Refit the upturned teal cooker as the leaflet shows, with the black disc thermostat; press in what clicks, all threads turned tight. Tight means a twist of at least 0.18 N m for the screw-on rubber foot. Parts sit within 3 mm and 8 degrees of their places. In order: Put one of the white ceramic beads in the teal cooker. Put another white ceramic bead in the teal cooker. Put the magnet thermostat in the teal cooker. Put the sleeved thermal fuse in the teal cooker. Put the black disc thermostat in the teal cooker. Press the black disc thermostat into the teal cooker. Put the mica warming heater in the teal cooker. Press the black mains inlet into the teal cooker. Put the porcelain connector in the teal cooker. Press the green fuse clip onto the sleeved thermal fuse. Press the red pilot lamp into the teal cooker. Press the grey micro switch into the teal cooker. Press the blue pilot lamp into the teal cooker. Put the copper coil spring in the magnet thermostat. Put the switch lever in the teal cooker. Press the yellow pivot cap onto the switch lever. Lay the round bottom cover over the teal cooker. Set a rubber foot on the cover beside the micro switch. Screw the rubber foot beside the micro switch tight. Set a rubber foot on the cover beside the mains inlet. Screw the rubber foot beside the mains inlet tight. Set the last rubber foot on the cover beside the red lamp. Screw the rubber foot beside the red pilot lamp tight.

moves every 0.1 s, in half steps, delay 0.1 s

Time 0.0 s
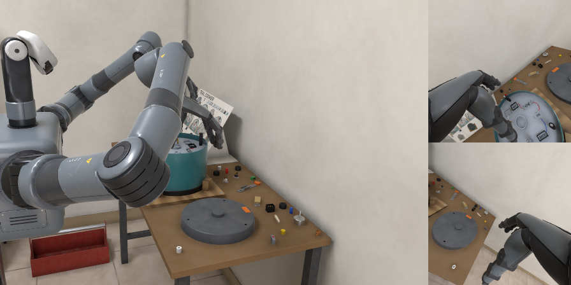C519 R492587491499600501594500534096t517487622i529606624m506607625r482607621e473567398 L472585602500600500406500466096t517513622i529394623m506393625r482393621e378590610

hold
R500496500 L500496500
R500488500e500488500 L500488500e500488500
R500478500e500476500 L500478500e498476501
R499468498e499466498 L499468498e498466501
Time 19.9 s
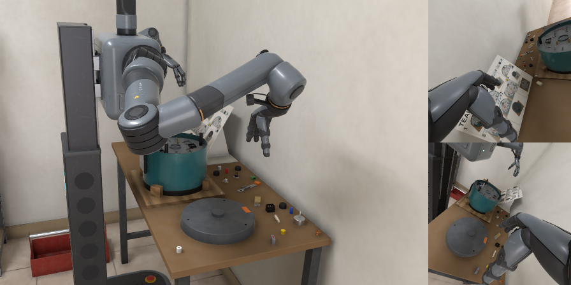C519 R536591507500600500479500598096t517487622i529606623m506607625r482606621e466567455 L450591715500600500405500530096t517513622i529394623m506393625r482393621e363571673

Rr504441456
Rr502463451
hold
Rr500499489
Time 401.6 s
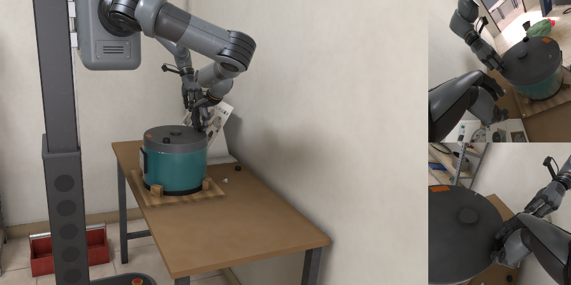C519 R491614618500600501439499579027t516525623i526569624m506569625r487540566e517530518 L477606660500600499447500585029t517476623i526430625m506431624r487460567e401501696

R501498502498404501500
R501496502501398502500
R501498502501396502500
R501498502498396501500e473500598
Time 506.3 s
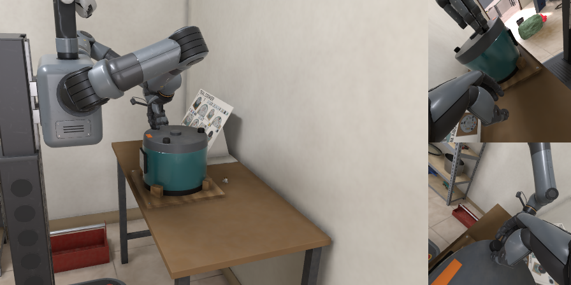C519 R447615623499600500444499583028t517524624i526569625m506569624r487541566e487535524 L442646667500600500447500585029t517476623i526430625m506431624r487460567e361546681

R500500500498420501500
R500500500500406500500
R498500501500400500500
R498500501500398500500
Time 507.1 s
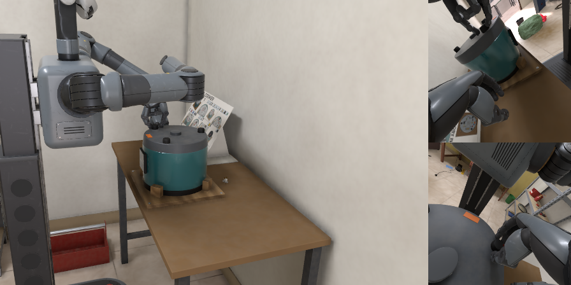C519 R447615623497600500403497475028t517524624i526569625m506569624r487541566e484560547 L442646668500600500447500585029t517476623i526430625m506431624r487460567e361547680

hold
Rt500506500i499495500m500496501
hold
Rt500505500i500499500m500498500
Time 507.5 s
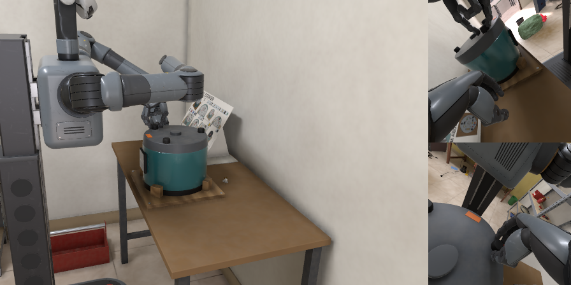C519 R447615623498600500403498474024t517527624i525568625m506567625r487541566e484560547 L442646667500600500447500585029t517476623i526430625m506431624r487460567e361547680

Rt500504499i500496499m500497499
Rt502519494i499489497m500490496r500500498
Rt504531487i499482494m500484493r500500497
Rt504533485i498480493m500482492
Rt503527489i499483495m500486494r500500497
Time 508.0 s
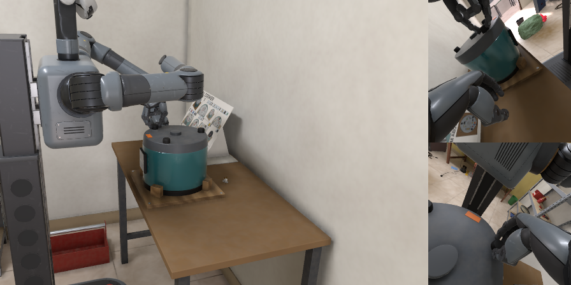C519 R447615623498600500403499474017t517532623i525566625m506565624r487541564e484560547 L442646667500600500447500585029t517476623i526430625m506431624r487460567e361547680

R500500500500520500500t503523491i499485495m500488495r500500497
R500500500500560500500
R502502499500590500500t504527489i499483494m500486494r500500497e534480423
R502502499500598500500t504530487i498481494m500485493
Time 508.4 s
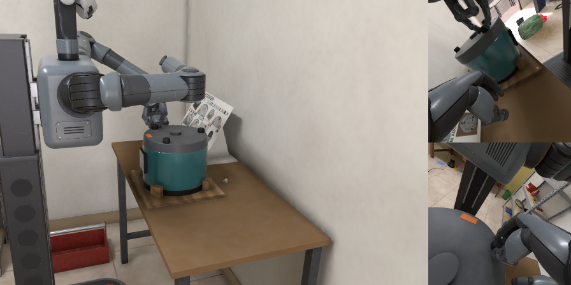C519 R447615623499600500400499504017t517532623i525566625m506565624r487541561e488558538 L442646667500600500447500585029t517476623i526430625m506431624r487460567e361547681

R501502502500598500500t505534484i498480493m500483492r500501497
R501502502500592500500e509436437
R503502501502586499500r500501498e493406457
R504502502502572499500t505533484r500501499e480398480
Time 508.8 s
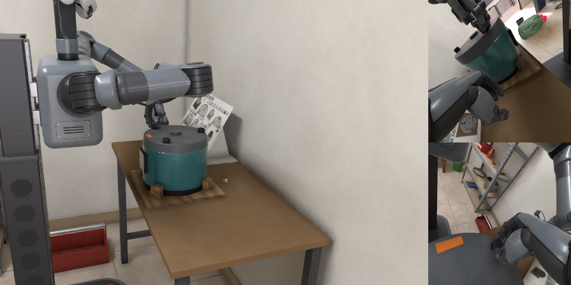C519 R447615622498600499427499569017t517532623i525566625m506564624r487542558e490543524 L442646667500600500447500585029t517476623i526430625m506431624r487460567e361546681

R504502502502556499500e463394502
R505502504502550499500e450390515
R507502503500548500500
R506502501498552501500
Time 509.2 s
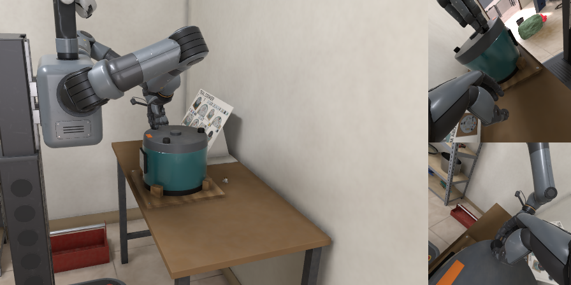C519 R446615622498600500458499591017t517532623i525566625m506564624r486542557e484526525 L442646667500600500447500585029t517476623i526430625m506431624r487460567e361546681

R506502501500558500500
R506500501502564499500
R506500501499576498500e513536513
R507500503499590498500
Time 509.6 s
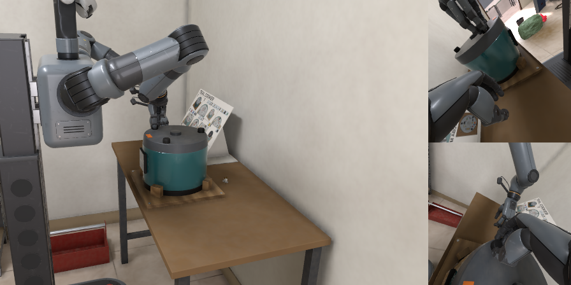C519 R446615622497600500507500600017t517532623i525566625m506564624r486542557e486531525 L442646667500600500447500585029t517476623i526430625m506431624r487460567e361546681

R507500503501598497500e488504558
R507500503501602497500
R508500502499602498500e463496586
R508500502499602498500
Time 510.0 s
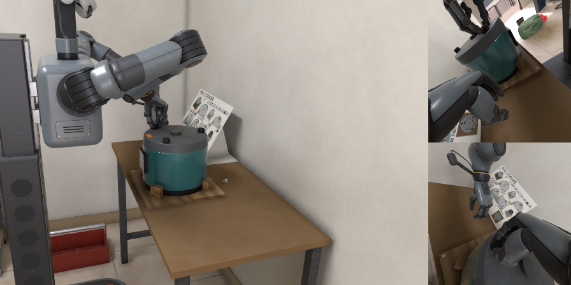C519 R445615622496600501572502570017t517531623i525565625m506563624r486542557e481532540 L442646667500600500447500585029t517476623i526430625m506431624r487460567e361546681

R508500502498602497500t504534484m500486493e457506580
R507500500498602497500
R506500498498572497500
R507500496499532498500t509534485i499485494
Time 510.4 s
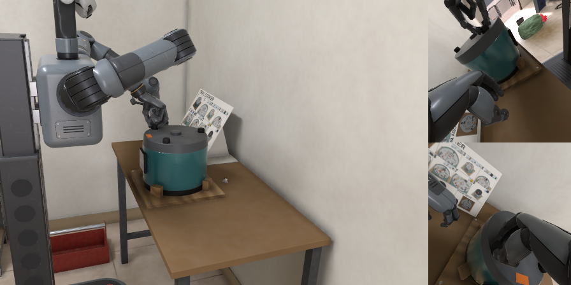C519 R445615623497600501600503504017t512530623i525563624m506564624r486542557e473534555 L442646668500600500447500585029t517476623i526430625m506431624r487460567e361546681

R507500496
Rt512533486i499486495m500487494
Rt511530488i499487496m500488495
Rt505514496i500494498m500495498
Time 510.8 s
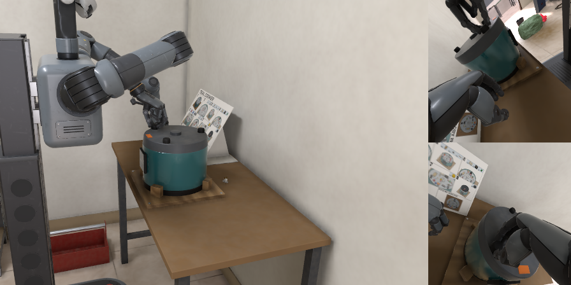C519 R445615623497600501600503497016t512530623i525563624m506563624r486542557e473534555 L442646668500600500447500585029t517476623i526430625m506431624r487460567e361546681

Rt499500500i500500499m500501500
Rt499499500i500501500
Rt499500499i500502500m500503500
Rt500500499i500503500m500503500
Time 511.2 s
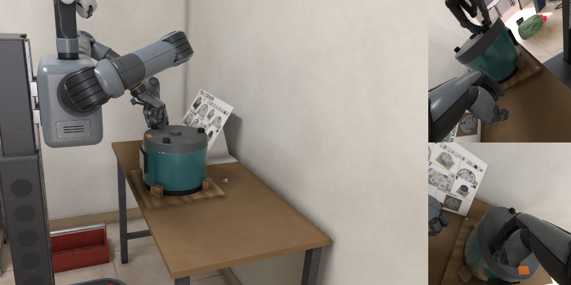C519 R446615622497600501600503497022t511526623i525564624m506564624r486542557e473534555 L442646667500600500447500585029t517476623i526430625m506431624r487460567e361546681

Rt500499499i500504500m500504500
Ri500502500m500502500
hold
Ri500499500
R500500500500498500500
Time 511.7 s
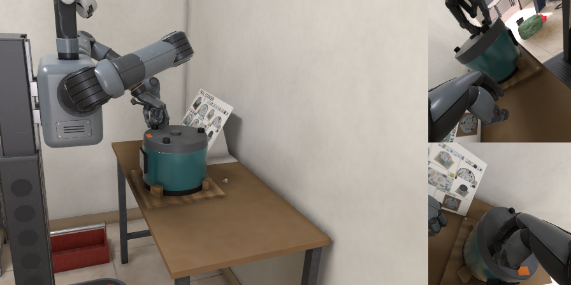C519 R446615622497600501600503497026t511524622i525567624m506567624r486542557e473534555 L442646667500600500447500585029t517476623i526430625m506431624r487460567e361546681

R500500500500480500500
R502500499500454500500t501500500
R502500499500440500500e522484460
R501500497500438500500
